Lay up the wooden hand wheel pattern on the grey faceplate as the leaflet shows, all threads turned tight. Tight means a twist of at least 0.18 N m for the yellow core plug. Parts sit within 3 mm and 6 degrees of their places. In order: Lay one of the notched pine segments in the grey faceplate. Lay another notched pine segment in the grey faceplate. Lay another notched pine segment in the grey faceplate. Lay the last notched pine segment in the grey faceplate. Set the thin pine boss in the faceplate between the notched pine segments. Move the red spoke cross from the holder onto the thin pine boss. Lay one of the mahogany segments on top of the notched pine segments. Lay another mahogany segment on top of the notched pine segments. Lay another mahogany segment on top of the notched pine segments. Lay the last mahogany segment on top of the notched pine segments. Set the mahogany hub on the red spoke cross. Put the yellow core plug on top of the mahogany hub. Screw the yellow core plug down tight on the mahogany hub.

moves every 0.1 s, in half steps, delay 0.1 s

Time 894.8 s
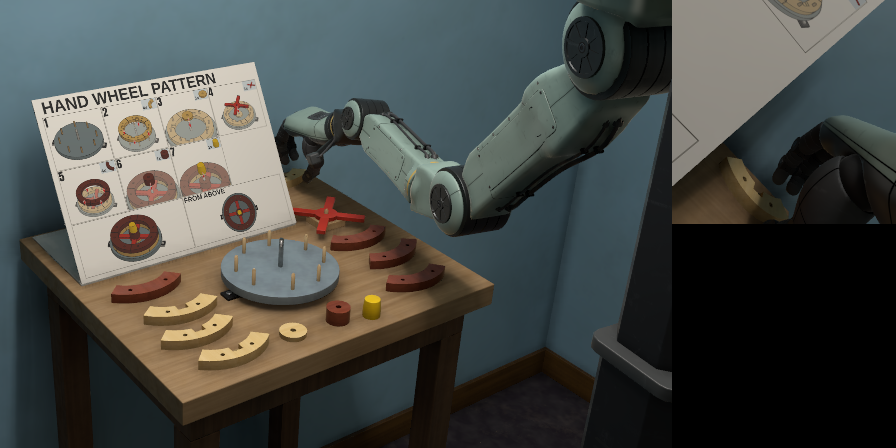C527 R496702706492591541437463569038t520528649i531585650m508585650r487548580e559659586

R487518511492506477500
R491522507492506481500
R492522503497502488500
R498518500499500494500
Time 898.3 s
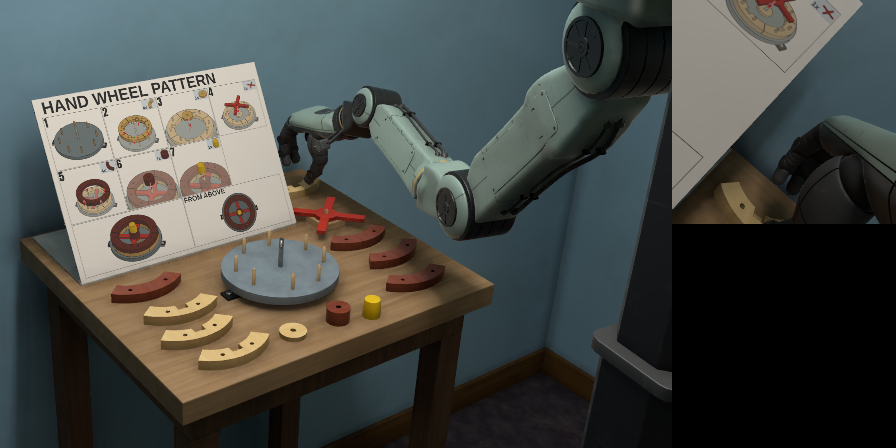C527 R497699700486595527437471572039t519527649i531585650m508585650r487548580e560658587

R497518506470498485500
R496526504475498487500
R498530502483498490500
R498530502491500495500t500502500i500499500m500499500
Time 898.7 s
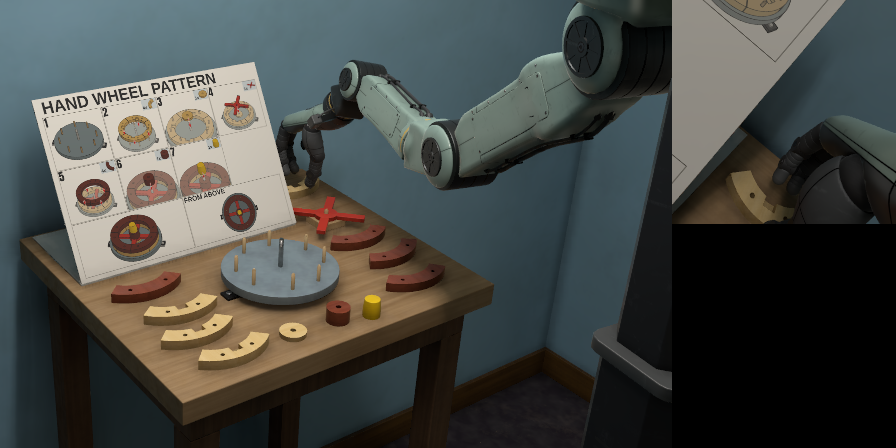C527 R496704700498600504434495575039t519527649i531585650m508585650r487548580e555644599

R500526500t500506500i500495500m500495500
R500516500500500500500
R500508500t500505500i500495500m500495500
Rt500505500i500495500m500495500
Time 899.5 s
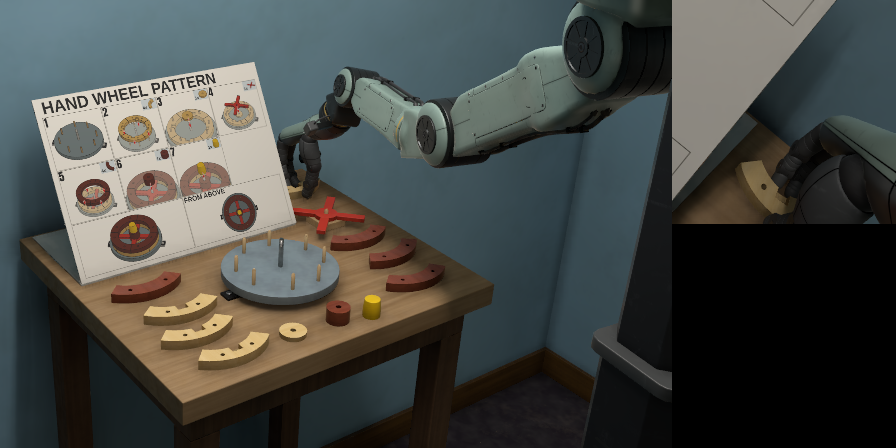C527 R496710700500600500434500575026t519534649i531578650m508578650r487548580e553639602

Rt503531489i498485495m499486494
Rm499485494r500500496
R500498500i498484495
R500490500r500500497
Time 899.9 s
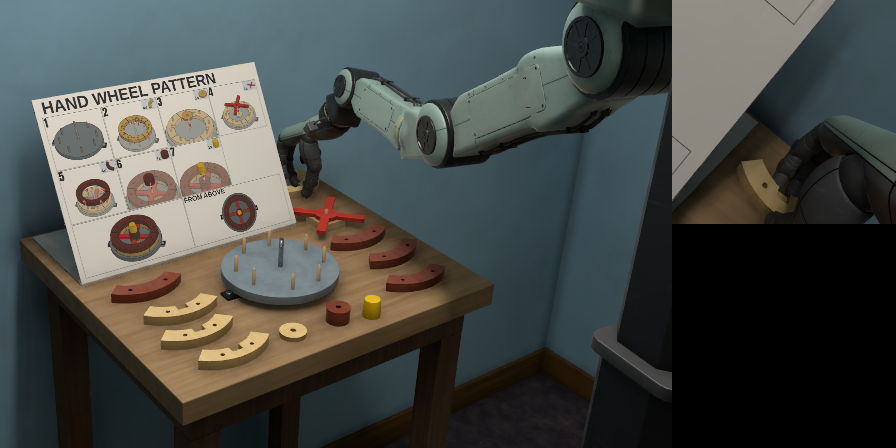C527 R496710700500600500434500575023t519536648i531578649m508578649r487548575e553640602

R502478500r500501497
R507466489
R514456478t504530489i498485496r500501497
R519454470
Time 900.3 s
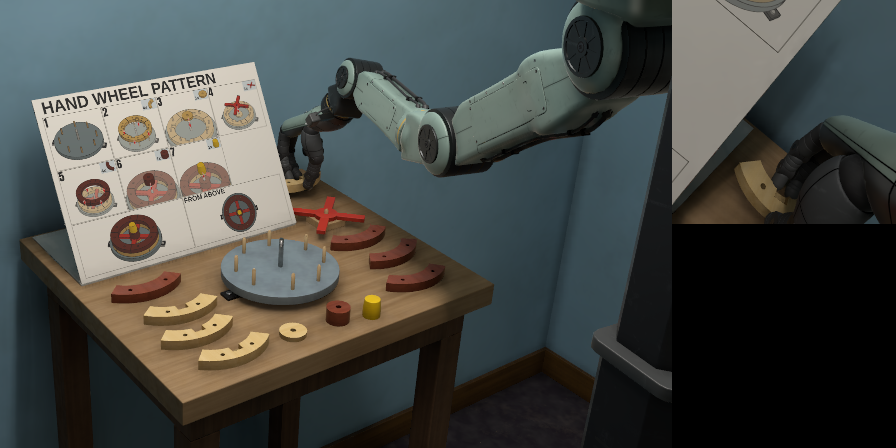C527 R497704699500600501434500575023t519536648i530577649m508578649r487549571e554642601

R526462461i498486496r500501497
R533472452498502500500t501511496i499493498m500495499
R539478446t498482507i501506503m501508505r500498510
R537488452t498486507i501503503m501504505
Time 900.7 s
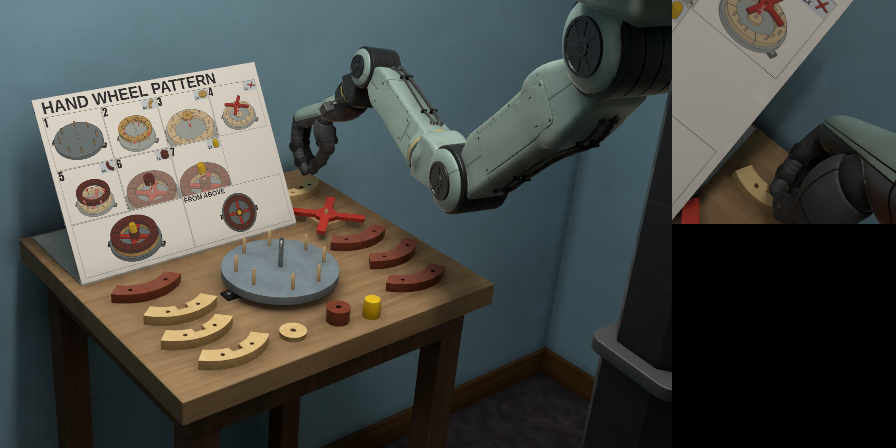C527 R504696690499600501435499576000t521556642i529568648m508565645r486550568e559653592

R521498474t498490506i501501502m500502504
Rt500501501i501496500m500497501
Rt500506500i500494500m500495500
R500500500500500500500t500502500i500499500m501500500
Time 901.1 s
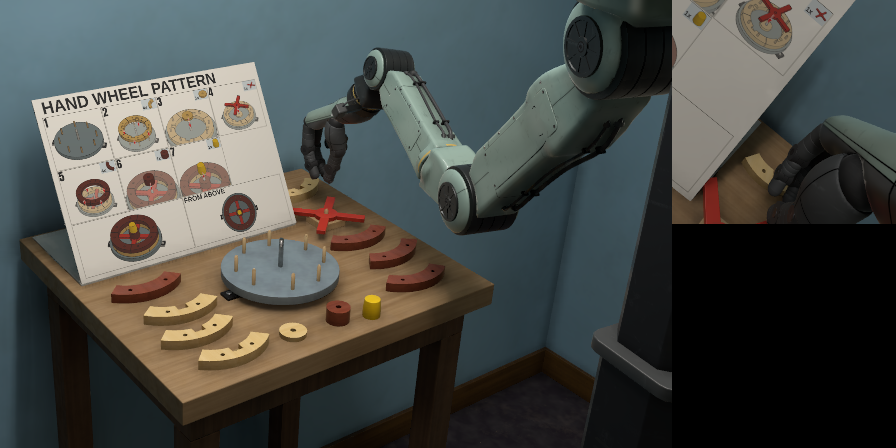C527 R508695685500600501435499576004t519545649i531569650m508568650r487548579e562659587

Rt500494500i500504500m500505500
R500496500t500489500i500509500m500509500
R500496500t500487500i500511500m499511500
Rt500488500i500511500m500511500
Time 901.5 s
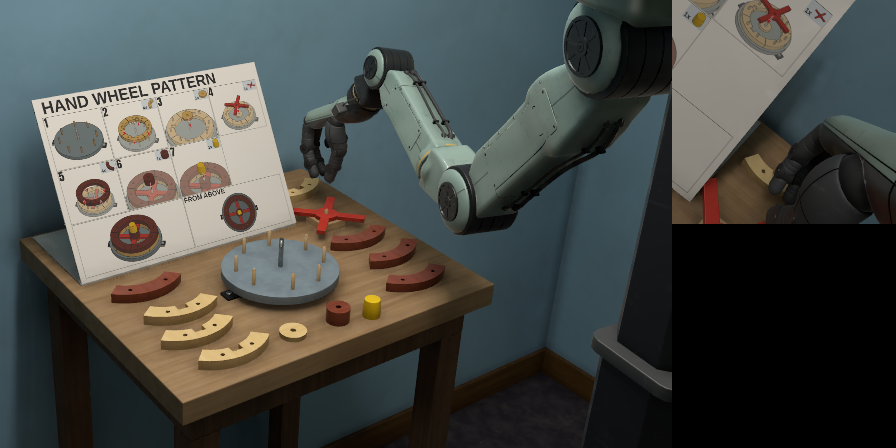C527 R508694685499600501435499576014t519540649i531573650m508573650r487548579e562659587

Rt500490500i500510500m500510500
hold
hold
R496500504504498502500
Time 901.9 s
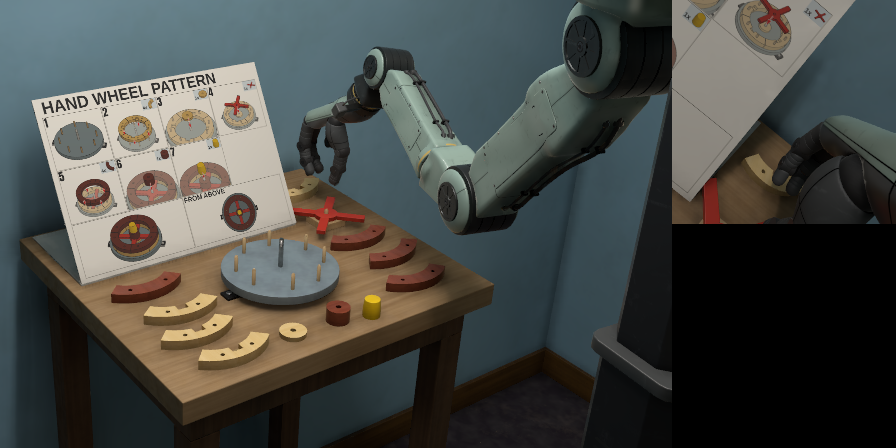C527 R508694685499600501435499576037t519529649i531584650m508585650r487548579e562659587

R493500509508496503500
R489500513515492507500
R486500520523490510500
R483502526527488511500
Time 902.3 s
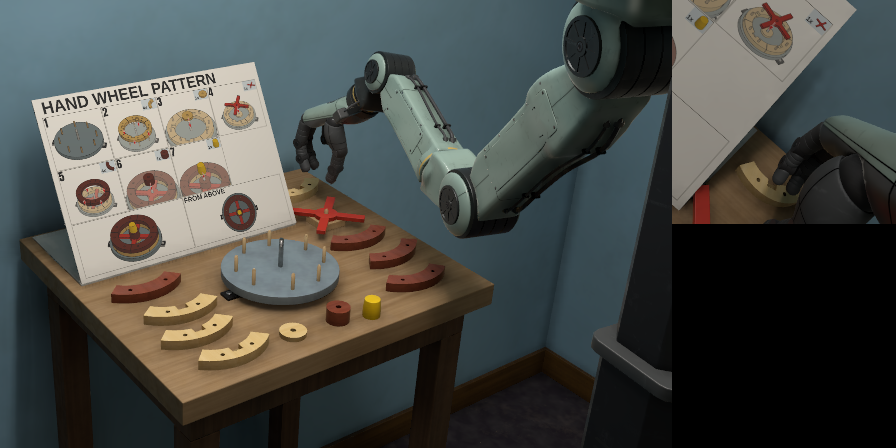C527 R505694687496599510431490572038t519528649i531585650m508585650r487548579e562659586

R479502528529486513500
R479502528531486513500
R482506524531488511500
R486512520525492508500
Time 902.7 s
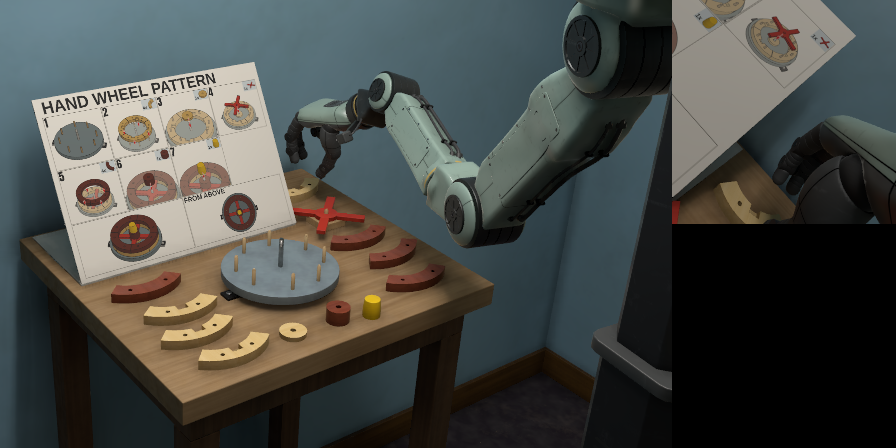C527 R500695694485594530426469560038t519528649i531585650m508585650r487548579e564662583

R489518515517494506500
R495522509510496503500
R500520502504498502500
R500512500
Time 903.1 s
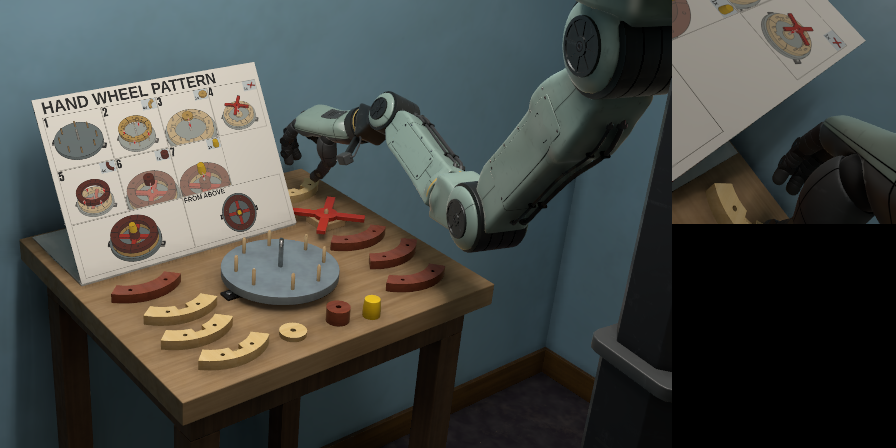C527 R498698698480590540425460553038t519528649i531585650m508585650r487548579e565663582

hold
hold
R498498500496500498500
R498498500487500495500
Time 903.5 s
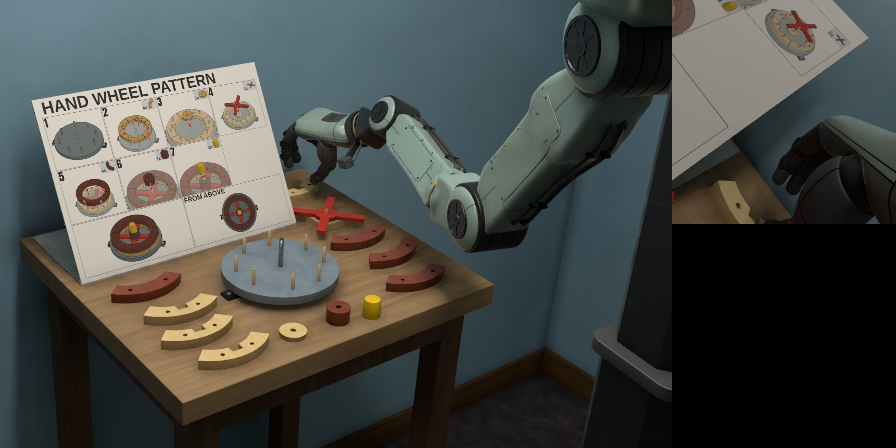C527 R498699698480590539425460553038t519528649i531585650m508585650r487548579e565663582

R498498504479500490500
R499500506473500487500
R497502506470500483500
R496508504468500483500
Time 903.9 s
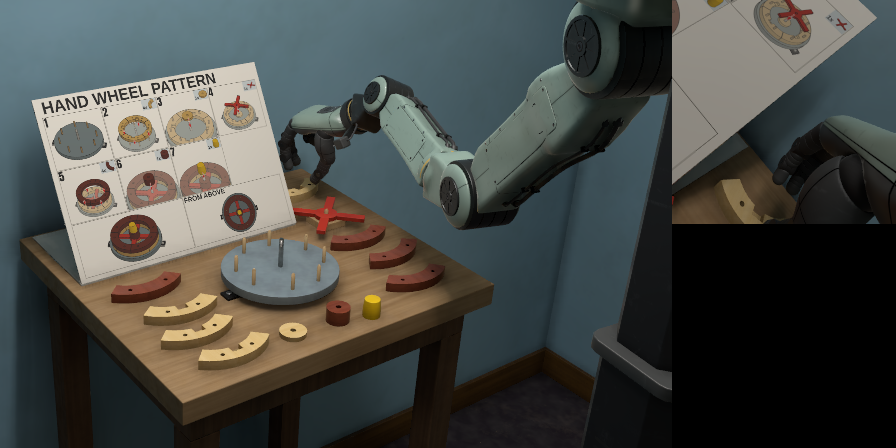C527 R498700698488596524423476558038t519528649i531585650m508585650r487548579e563657589

R496518504470500485500
R496526504475500487500
R498530502483500492500
R500530500491500495500t500502500i500498500m500499500
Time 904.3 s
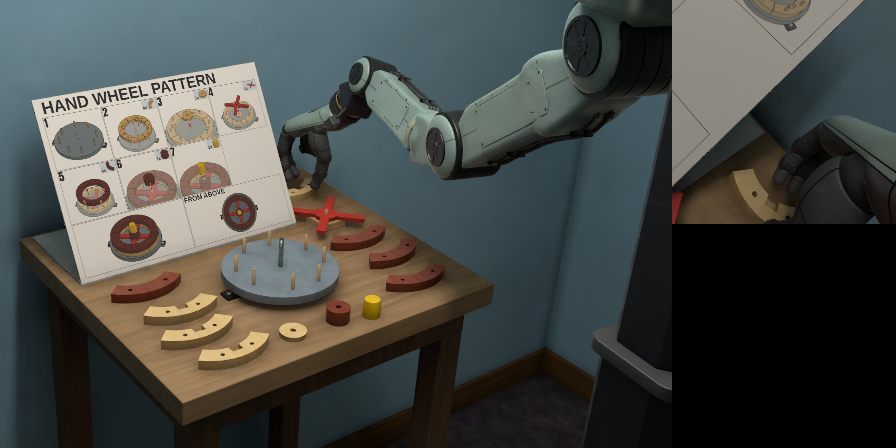C527 R498705698499600503421497561038t519528649i531585650m508585650r487548579e557643601

R500524500t500506500i500495500m500495500
R500516500500500500500i500495500
R500508500t500505500i500494500m500495500
Rt500504500i500494500m500495500
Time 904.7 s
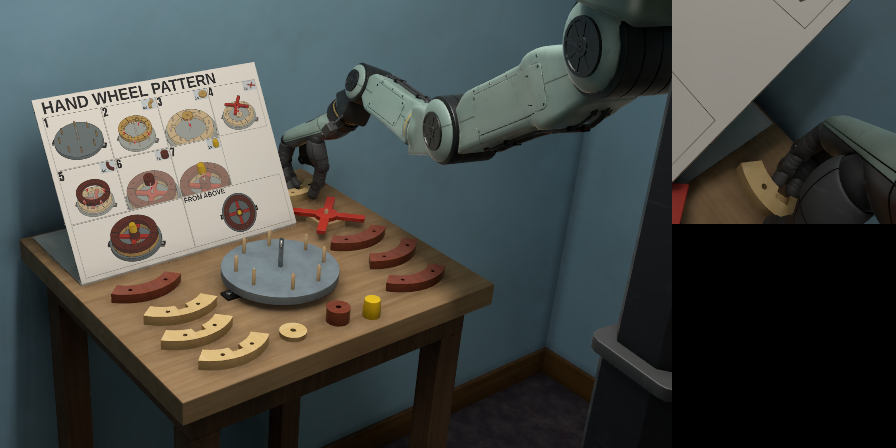C527 R498710698500600500421500561028t519533649i531580650m508581650r487548579e556639604

Rt500499500i500499500m500495500
Rt501505499i500497499m500498499
Rt502518495i499492497m499494497r500501498
Rt503530490i498487496m499489495r500500496
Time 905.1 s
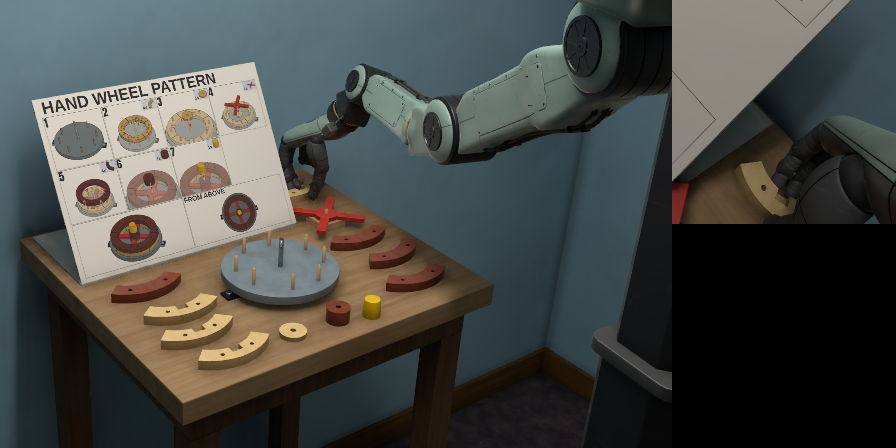C527 R498710698500600500421500561026t519533649i531578650m508578650r487548579e556639604

Rt503532488i498485495m499487494
Ri498484495m499486494r500500497
Rr500500497
R500490500t504530489r500500497
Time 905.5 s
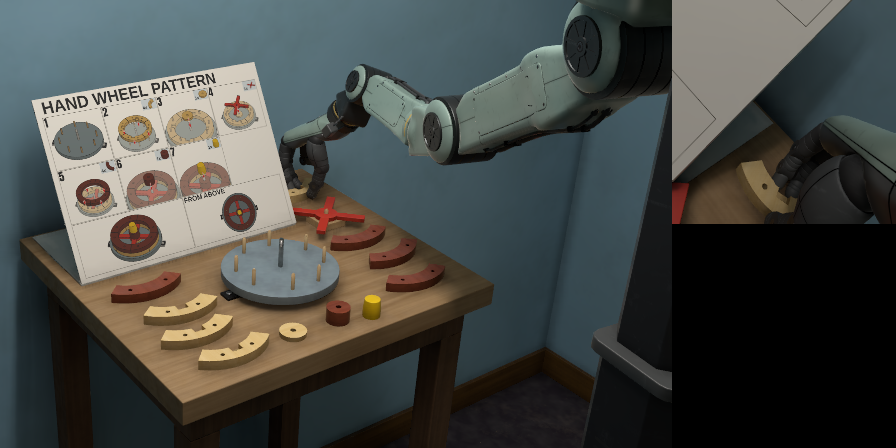C527 R498710698500600500421500561023t519536648i530578650m508578649r487548575e556639604

R502478500r500501497
R507466491500502500500r500501497
R512456481
R517456470t503530489r500501497
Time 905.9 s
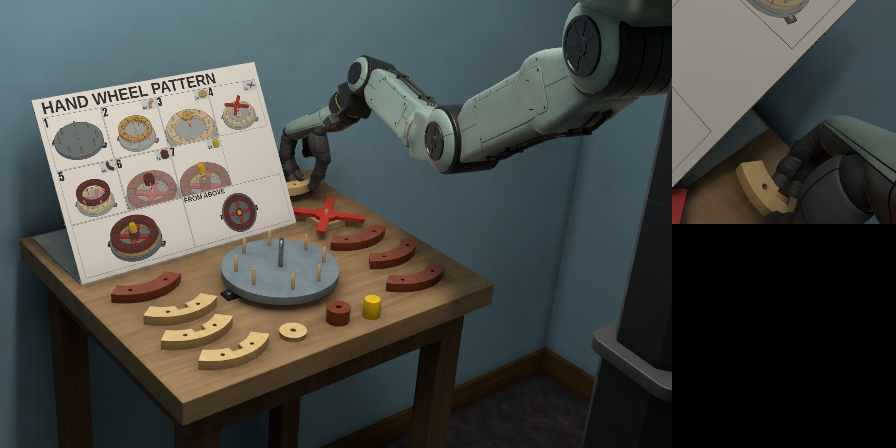C527 R499704696500600500422500562023t519536648i530578650m508578649r486549571e557642602

R526462461498502500500
R531472453498504500500
R535478448498504498500r500502499
R546486441498504498500
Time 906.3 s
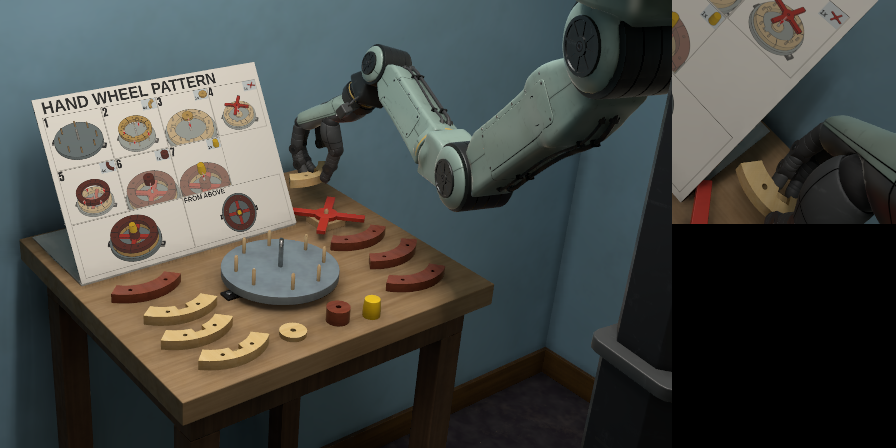C527 R505696687499600501423499564023t519536648i530578650m508578649r486550568e561653593

R557492432498506500500
R560498422498506500500
R558500416498506498500
R551502410498506498500
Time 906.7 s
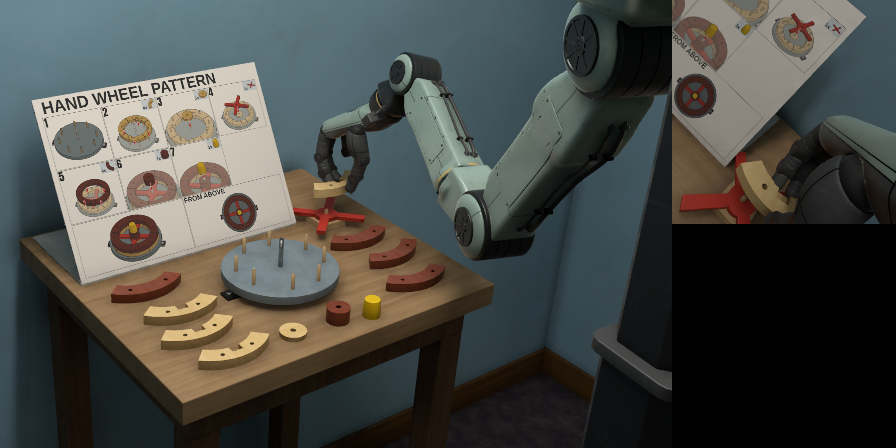C527 R517694672499600501426498567023t519536648i530578650m508578649r486552568e568665580

R541504405498508498500
R524504401496508498500
R508502399496506498500
R492502398498506498500
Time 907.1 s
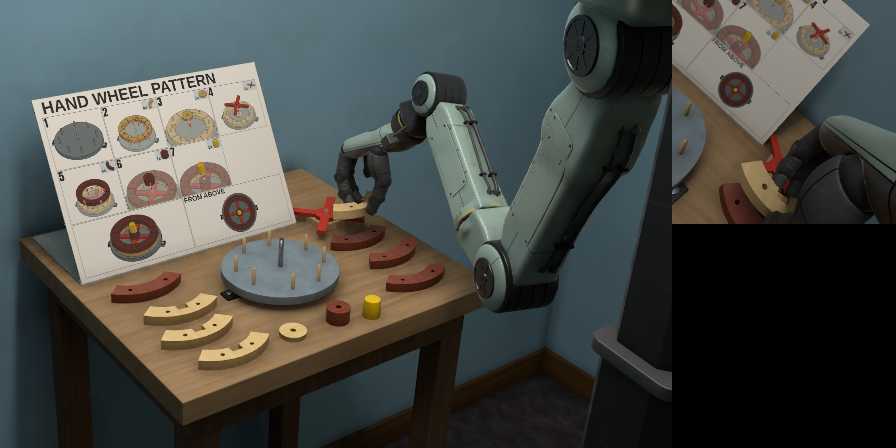C527 R525694651499600501430499571023t519536648i530578650m508578649r486552568e574675562

R476502398498508500500
R462502403498508500500
R451502409498506498500
R445502411498506498500
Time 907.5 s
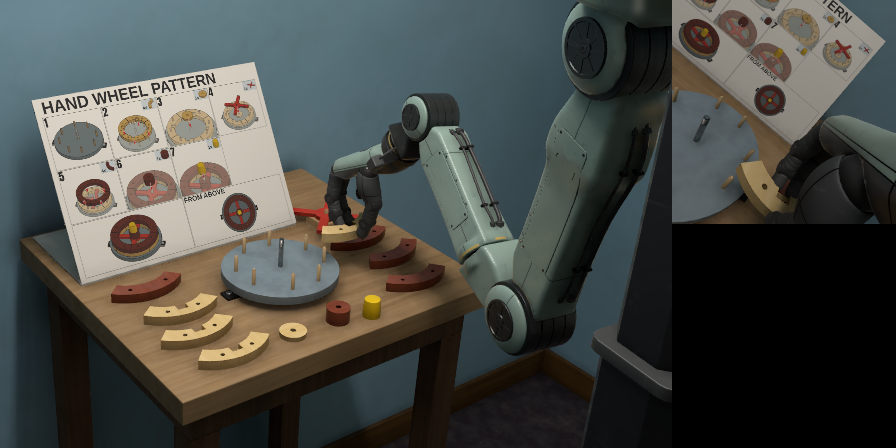C527 R519694629500600501434499575023t519536648i530578650m508578649r486552568e577681544

R441500414498506500500
R443500417498504500500
R452500420498504500500
R466500439498504500500
